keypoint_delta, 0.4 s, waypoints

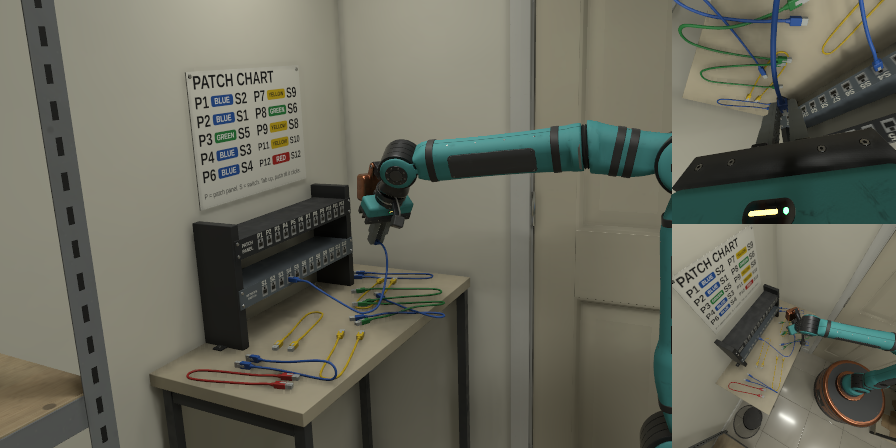R 70 404 1548, -24 84 49, -91 -3 -40, 13. Camera 599, -1 23 97, 100 6 0

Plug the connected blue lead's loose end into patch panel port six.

R434455541431496466467498460
